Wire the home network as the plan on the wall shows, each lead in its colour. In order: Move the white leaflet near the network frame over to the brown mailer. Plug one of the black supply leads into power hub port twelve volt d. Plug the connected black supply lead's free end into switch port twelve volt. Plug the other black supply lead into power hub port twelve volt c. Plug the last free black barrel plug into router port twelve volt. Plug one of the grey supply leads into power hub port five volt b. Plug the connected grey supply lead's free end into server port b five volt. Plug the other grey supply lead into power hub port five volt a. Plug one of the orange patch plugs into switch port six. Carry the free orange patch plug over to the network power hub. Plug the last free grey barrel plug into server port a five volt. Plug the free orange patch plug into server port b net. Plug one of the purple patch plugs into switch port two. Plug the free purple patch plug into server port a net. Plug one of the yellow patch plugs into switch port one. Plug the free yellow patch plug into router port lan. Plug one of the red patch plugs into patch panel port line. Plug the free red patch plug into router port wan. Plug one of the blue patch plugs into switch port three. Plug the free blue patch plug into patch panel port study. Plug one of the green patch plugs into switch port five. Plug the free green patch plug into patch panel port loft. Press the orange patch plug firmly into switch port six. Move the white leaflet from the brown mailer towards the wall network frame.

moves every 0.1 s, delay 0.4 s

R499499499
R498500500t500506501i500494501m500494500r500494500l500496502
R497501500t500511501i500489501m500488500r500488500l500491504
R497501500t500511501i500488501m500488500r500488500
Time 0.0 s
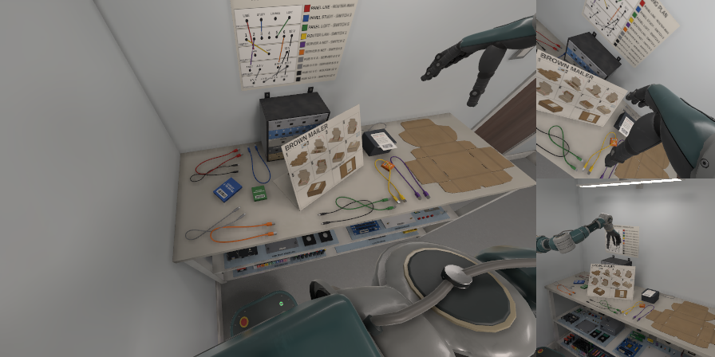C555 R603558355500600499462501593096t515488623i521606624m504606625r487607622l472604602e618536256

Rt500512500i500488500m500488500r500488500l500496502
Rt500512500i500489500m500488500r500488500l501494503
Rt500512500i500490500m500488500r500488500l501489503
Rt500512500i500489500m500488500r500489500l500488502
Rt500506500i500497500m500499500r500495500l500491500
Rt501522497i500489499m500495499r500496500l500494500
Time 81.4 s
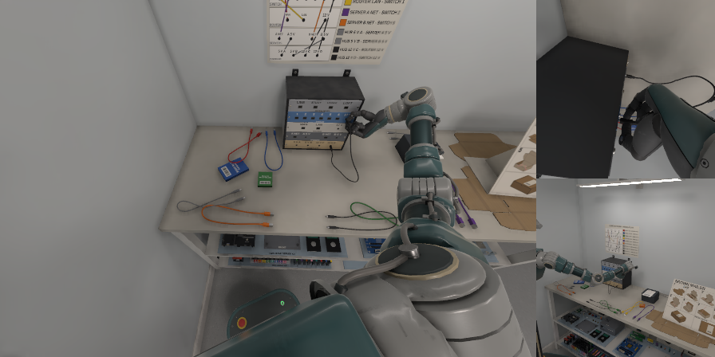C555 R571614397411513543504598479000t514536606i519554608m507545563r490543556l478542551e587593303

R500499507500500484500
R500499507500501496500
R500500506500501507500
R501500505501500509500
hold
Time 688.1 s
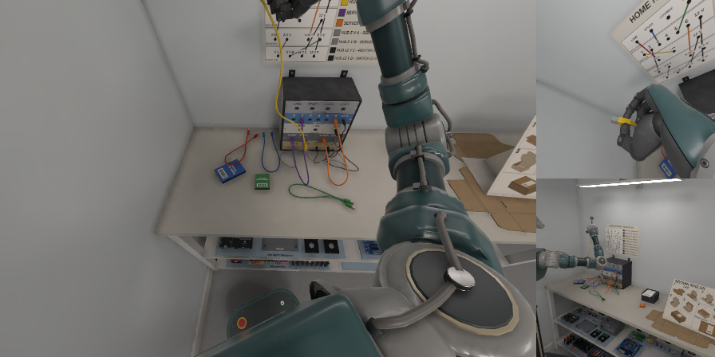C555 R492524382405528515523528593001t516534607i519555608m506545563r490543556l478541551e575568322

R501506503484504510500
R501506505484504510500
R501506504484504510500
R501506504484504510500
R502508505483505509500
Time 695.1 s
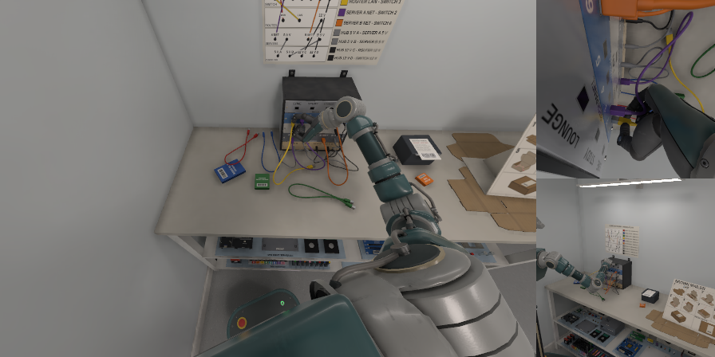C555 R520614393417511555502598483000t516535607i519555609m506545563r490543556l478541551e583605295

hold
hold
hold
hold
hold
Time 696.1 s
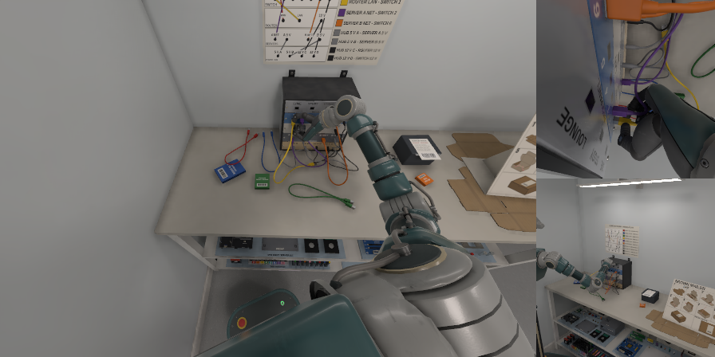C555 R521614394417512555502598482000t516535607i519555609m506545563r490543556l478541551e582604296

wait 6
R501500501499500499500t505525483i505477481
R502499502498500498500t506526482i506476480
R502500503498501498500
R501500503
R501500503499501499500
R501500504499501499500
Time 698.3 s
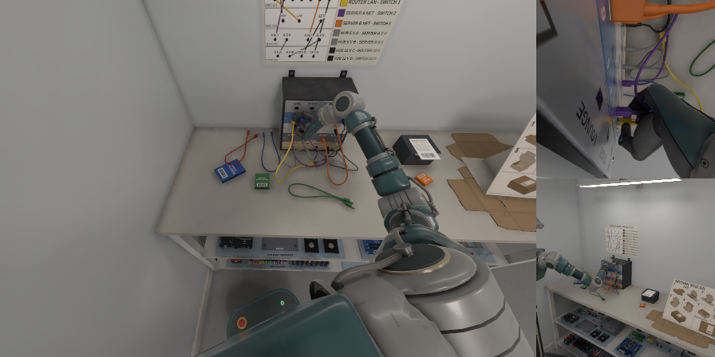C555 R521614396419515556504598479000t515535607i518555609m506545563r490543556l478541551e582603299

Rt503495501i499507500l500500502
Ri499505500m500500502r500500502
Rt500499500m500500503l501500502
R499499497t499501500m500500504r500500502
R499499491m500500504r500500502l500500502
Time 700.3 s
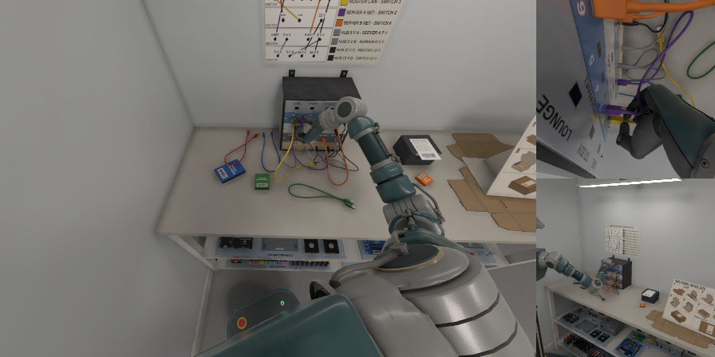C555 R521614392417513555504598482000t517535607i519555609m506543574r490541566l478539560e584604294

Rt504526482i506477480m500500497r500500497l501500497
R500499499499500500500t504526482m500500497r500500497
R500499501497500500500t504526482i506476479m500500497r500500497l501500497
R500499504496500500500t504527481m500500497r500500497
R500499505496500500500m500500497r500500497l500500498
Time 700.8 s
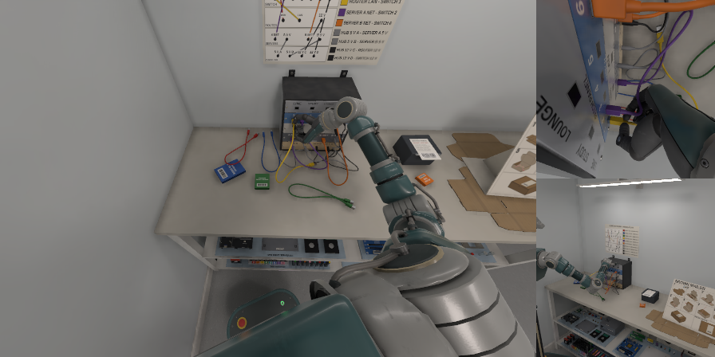C555 R521614391417513555504598482000t517534607i519553609m506543573r490541564l479539558e584604294

R501500507497500500500i507475477m500500497r500500497l500500498
R501500508
R500499508499501500500i507474477m500500497r499501498l500501498
R499499507499501500500
R498499507
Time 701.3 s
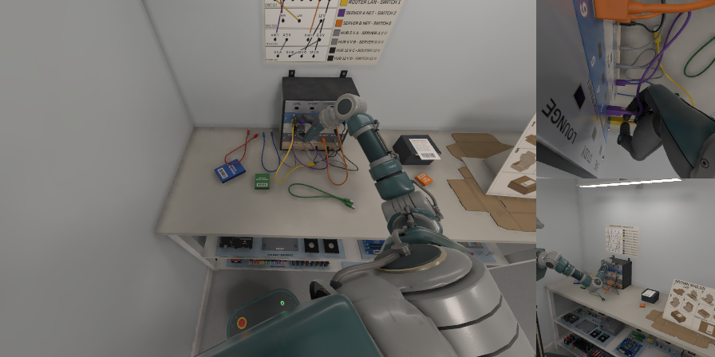C555 R521614393417516554504597478000t517536607i519554610m507543568r490540560l479539554e583603297

R498500508499501500500m500501499r500501499l500501499
R498500509499502500500
R499501510
R500501511m500501499r500501499l500501500
R500500511500502500500
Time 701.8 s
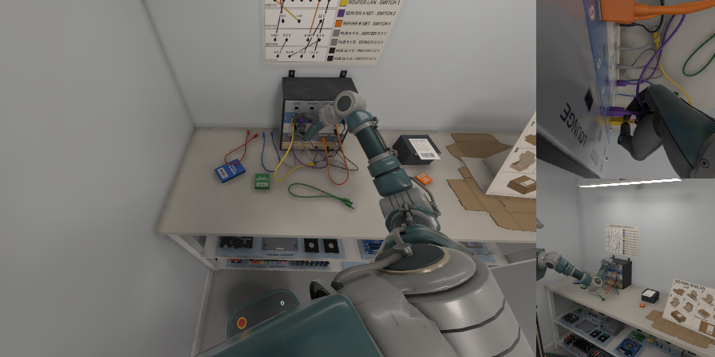C555 R521614394417517554504597475000t516536607i518554610m507543564r490541557l479540552e582603299

R500499511
R499500512500502500500
R498500511501501500500
R498501509504500500500
R498501506507498500500
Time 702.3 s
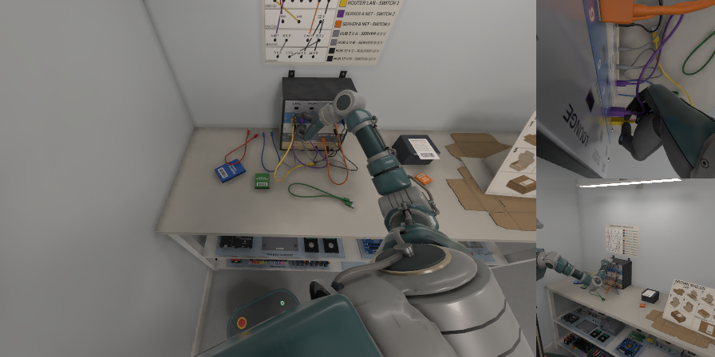C555 R521614395418518555504596474000t515536606i518555610m507545563r490542556l478542551e582603301

R498501504507497500500
R498501502505498500500t507525483i507474479r500501500
Rt505519489i505480484m500499503r500500502l500499501
R498500502t504506496i502495493m500498507r500498506l501499503
Rt503495501i500507498m500499506r500498505l501497506
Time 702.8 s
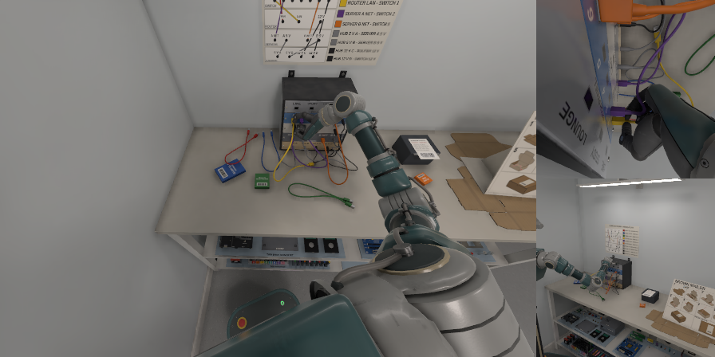C555 R521614395418516555504597477000t514537606i518556610m507545562r490542556l478542551e582603299

Rt503493502i499509498m500500504r500498507l501498507
Rt502492503i498509500m500500506
Rt500496500i498506500r500500502l500500502
R499499497t499500499i499503500r500500501l500500501
R500499497
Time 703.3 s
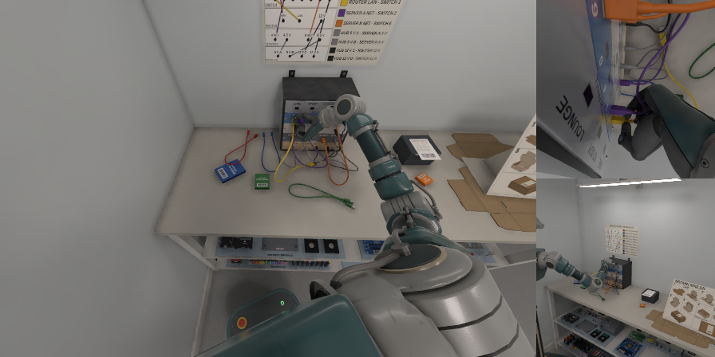C555 R521614394418514555504598482000t516536605i519557607m507543568r490541561l479540554e583604296

R505499493
R510498488i500499501
R512497483
R511497483i500498500
R507498488i500498500m499500500
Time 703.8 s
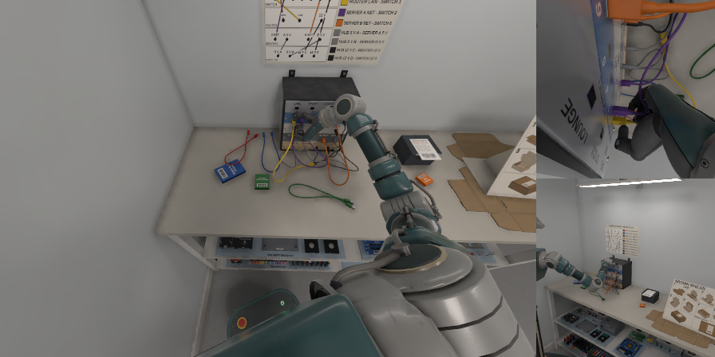C555 R521614394418514555504598482010t517530607i517567607m507543574r490540566l479539559e583604296

hold
R499499498i500499500
R499499499
hold
hold
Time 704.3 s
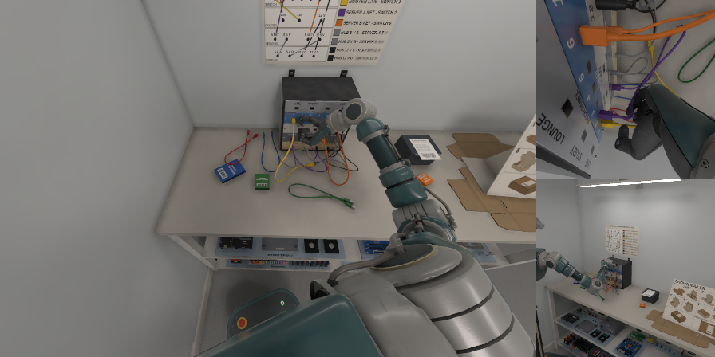C555 R526613388418514555504598482009t517530607i517565608m506543574r490540566l479539560e588604290

hold
hold
hold
hold
hold
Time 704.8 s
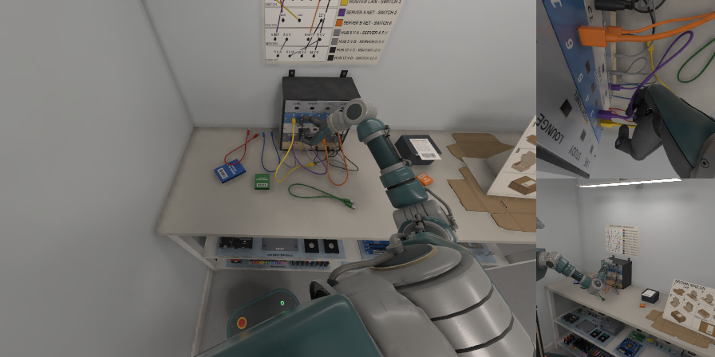C555 R526613387417514555504598482009t517530607i517564608m506543574r490540566l479539560e588604290

hold
R499499491t501498500i500501500
R499498483t500493501i499506499
R499496475e513499482
R499495472501499499500t499496500e515497481
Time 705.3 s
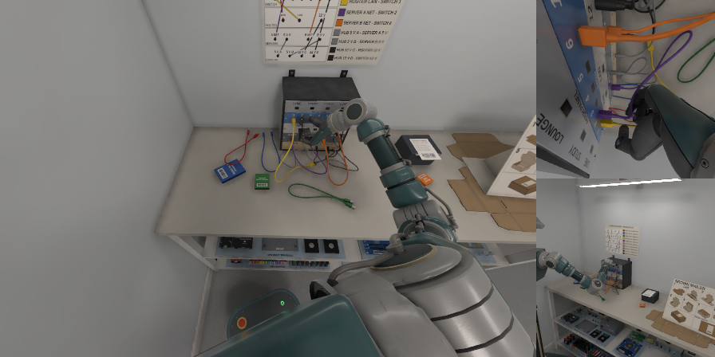C555 R526613387417514555504598482009t517530607i517564608m506543574r490540566l479539560e588604290

R499495476501498494500i500501500
R499494483502497488500
R499492490502496484500
R498493492502495482500
R498492493503495481500
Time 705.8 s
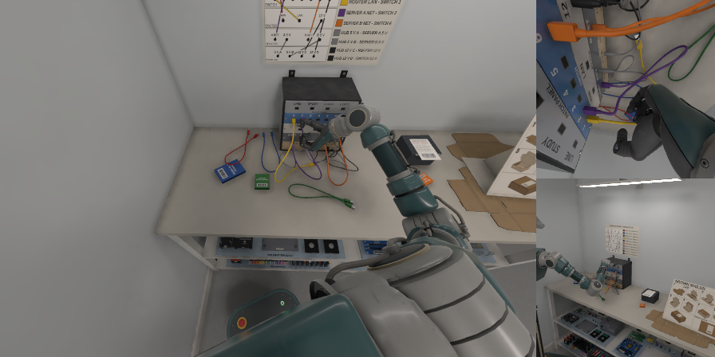C555 R526612379417514555505598482018t517524607i517570607m506543574r490540566l479539560e593603284

R499492493503495480500
R499491494502495480500
R498492494502495481500
R497492495503495481500
R498493494503495482500
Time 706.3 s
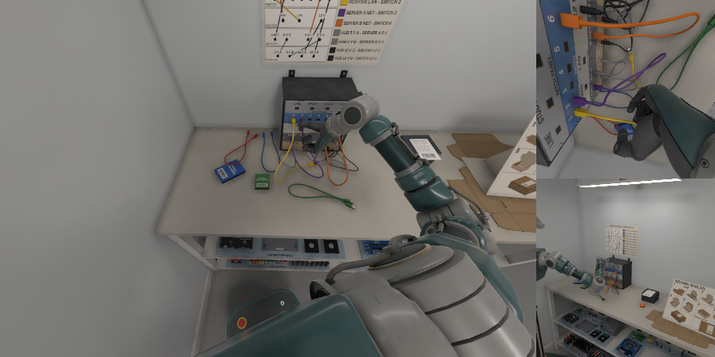C555 R525610373420534550532594487018t516524607i517570607m506543574r490540566l479539560e597595287

R498494495502496484500
R498495496501497488500
R498497497501498494500
R499499498500499498500
hold
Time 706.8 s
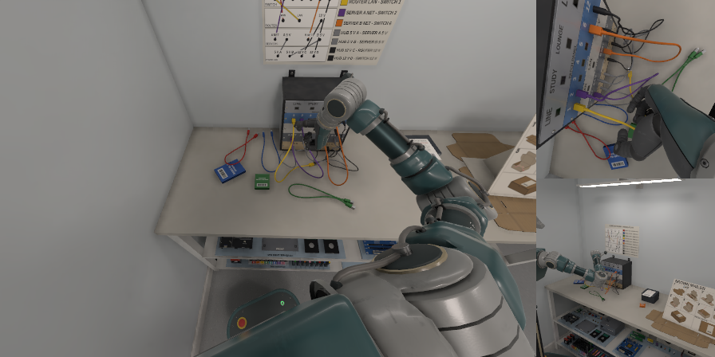C555 R526607371432557545562578495018t516524607i517570607m506543574r490540566l479539560e596588296

hold
R496505498t500497499i500502500
R493511497
R490517496t500498500
R489520495
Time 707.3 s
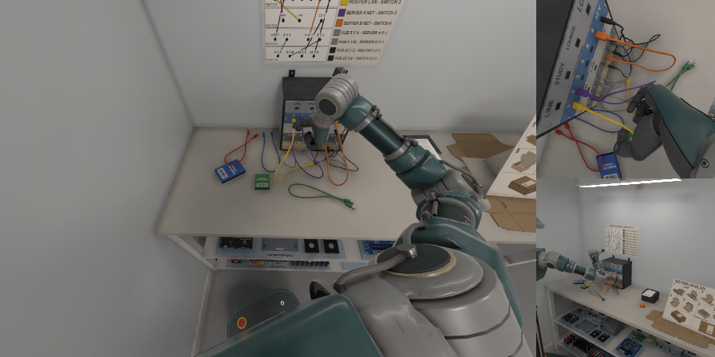C555 R525607370437564544571571498018t516524607i517570607m506543574r490540566l479539560e594587299

R488522495
R488521496
R487518499
R487515503
R487513506
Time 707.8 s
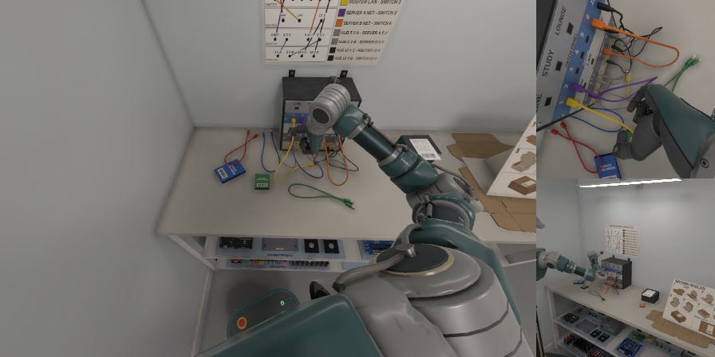C555 R522613369437564544571571498022t517521606i517572608m506543574r490540566l479539560e593590298

R488512507
R489510506
R492507504
R495504501
hold
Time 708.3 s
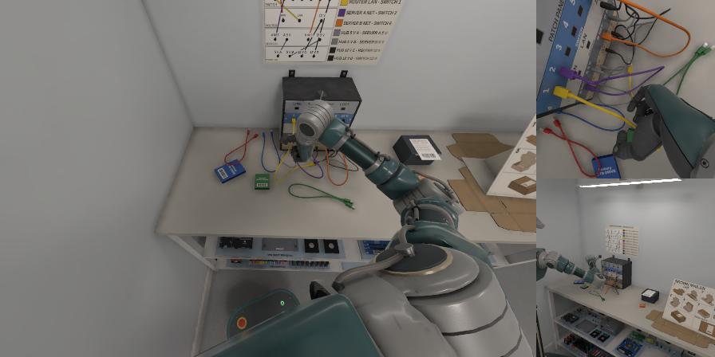C555 R516622370437564544571571498022t517521607i517572608m506543574r490540566l479539560e588596299

R499499499
Rt500503500i500497500
Rt500505500i500495500
Ri500495500
Rt501503500i501495500
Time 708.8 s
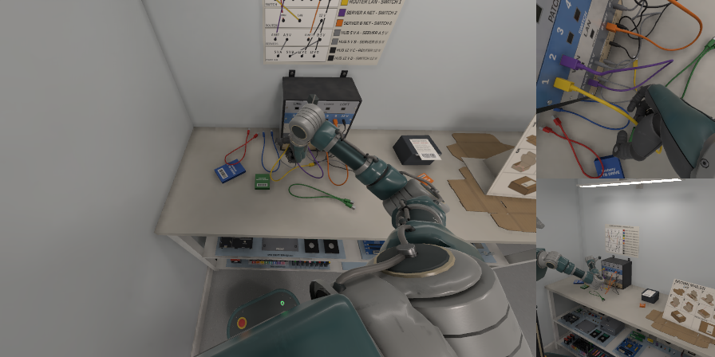C555 R513626372437564544571571498022t517521607i517572608m506543574r490540566l479539560e584598300

Ri501495500
Rt500502500i500495500
Rt500503500i500495500
Rt500503500i500495500
Rt500504500i500495500
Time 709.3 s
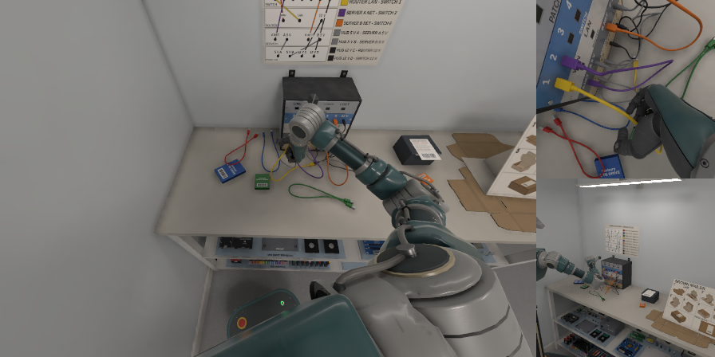C555 R513626372437564544571571498014t517526607i518566608m506543574r490540566l479539560e584598300

Rt500504500i501495500
Ri501495500
Rt500503500i501494500
Rt500503500i500495500
Rt500504500i500495499
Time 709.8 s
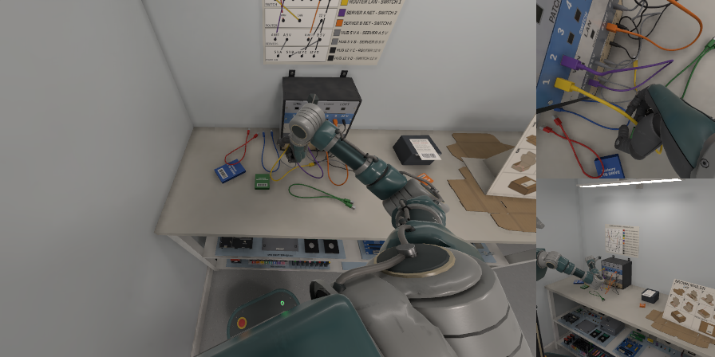C555 R513626372437564544571571498005t517531607i518559608m506543574r490540566l479539560e584598300

Ri500495498
Rt500504499i501495498
Rt500504500
Rt500505499
Rt500505499
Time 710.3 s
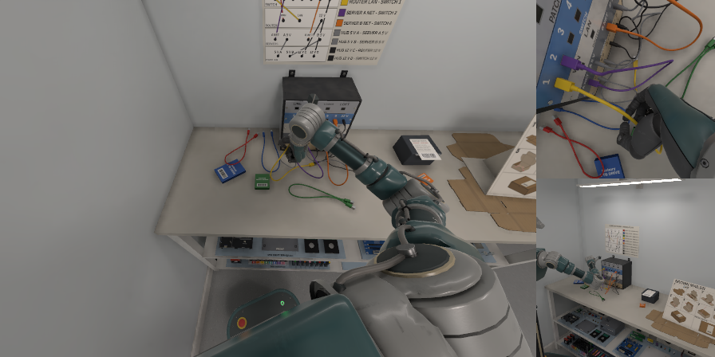C555 R513626372437564544571571498000t517536607i519552608m506543574r490540566l479539560e584598300

Rt500506499
hold
Rt501506499
Rt501507498
Rt501504497
R497495497501499500500t502510493i502490494m501500498r500501498l500501498
R493489495501498501500t503517488i503484489m501500497r500500497l501500497
R489482493501497503500t504520485i504482485m500500497r500500497l501500497
R487479492502496504500m500500497r500500497l501501497
R486477491502495504500m500500497r500500497l500500498
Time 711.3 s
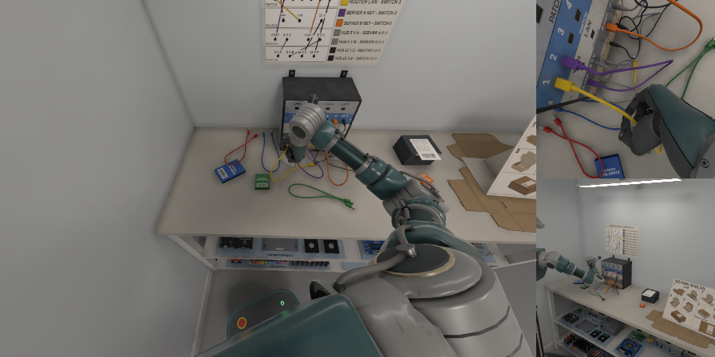C555 R513626372437564544571571498000t517541608i519552609m506543574r490540566l479539560e584598300

R486477491502495504500m500500497r500500497l500500498e500494505
R486476491502495504500m500500497r500500497l500500498
R487476492502495504500m500500497r500501497l500501498
R487476493502495504500m500500497l500501498
R488476493502495504500m500500497
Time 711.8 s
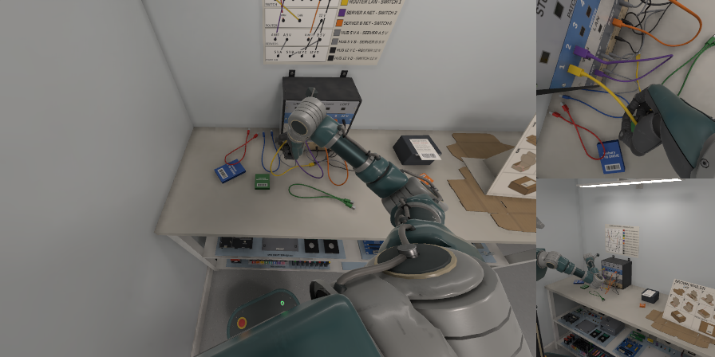C555 R508617369432560541567574504000t517542607i519551608m507544570r490540561l479540555e583598301

R489474493502495504500r499501499l500501499
R490473494502494504500m500501498l500501499
R491472495502494504500r500501499l500501499
R492472496502495504500m500501499r500501499
R493470498502497503500r500501499
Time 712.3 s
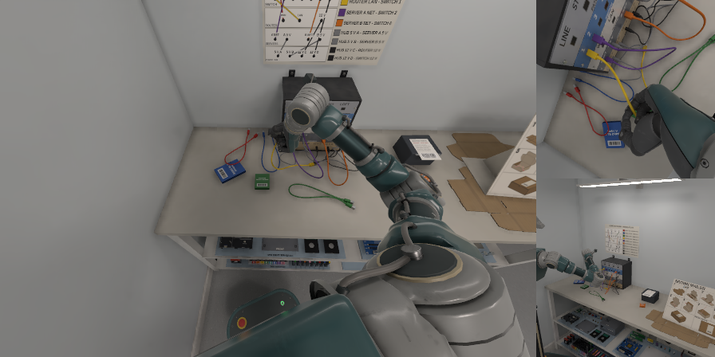C555 R501605366424554537561578512000t517542607i519551608m507544565r491541557l479541552e582596304

R493468500501498502500
R494467501r500501500
R494466502
R494467504
R492469508
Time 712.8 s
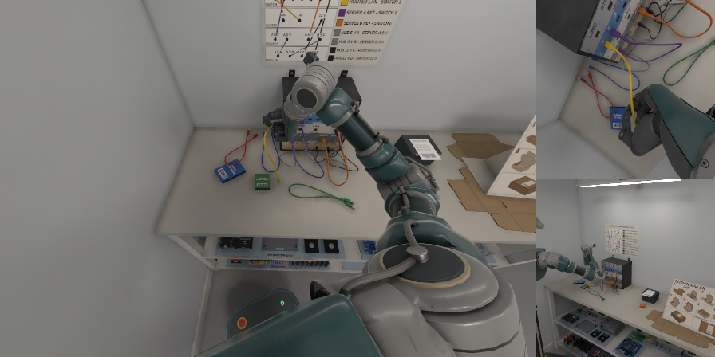C555 R497591364418547532555582520000t517542607i519551608m507545563r490542556l478542551e580593308

R489476515
R485484521
R483493525
R482497527
R485499523
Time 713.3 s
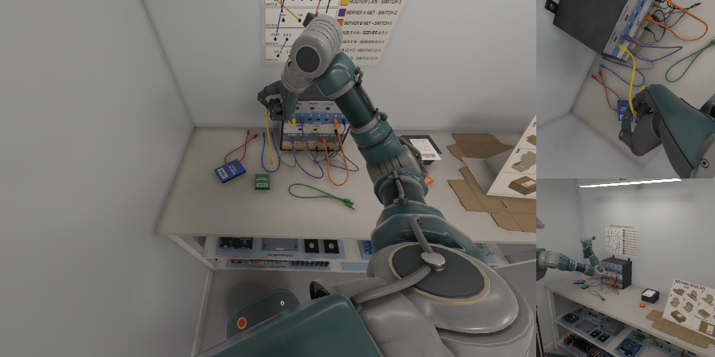C555 R494575367417547531554582520000t517542607i519551608m507545563r490543556l478542551e572586317

R488499517
R493499509e495496503
Re500497501
R499498499
hold
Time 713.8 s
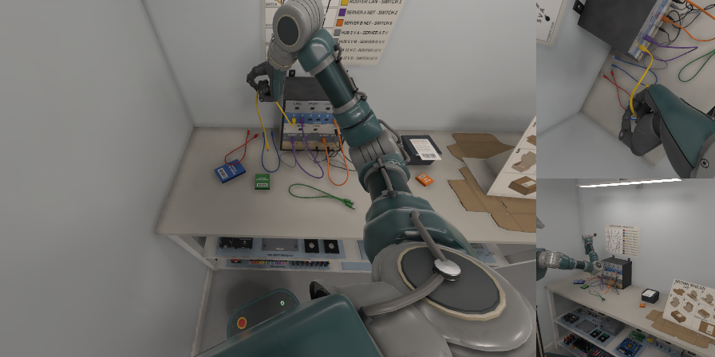C555 R486571379417547531554582520000t517542607i519551608m507545563r490543556l478542551e561582323

hold
hold
hold
hold
hold
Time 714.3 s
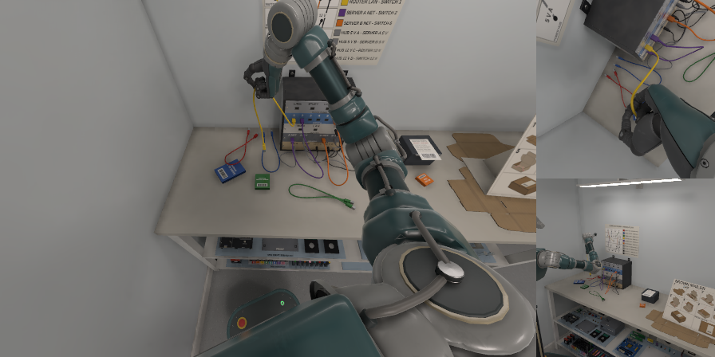C555 R485571382417547531554582520000t517542607i519551608m507545563r490543556l478542551e560580324

hold
hold
hold
hold
hold
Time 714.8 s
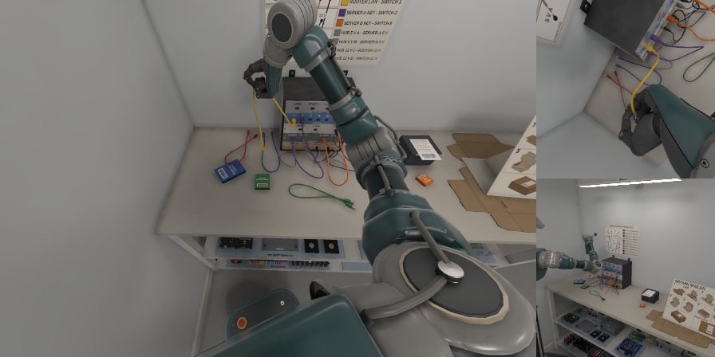C555 R484571382417547531554582520000t517542607i519551608m507545563r490543556l478542551e560580324

hold
hold
hold
hold
hold
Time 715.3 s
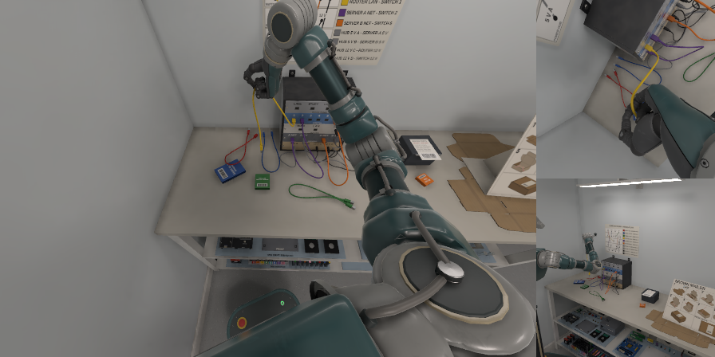C555 R485571382417547531554582520000t517542607i519551608m507545563r490543556l478542551e560580324

hold
hold
hold
hold
hold
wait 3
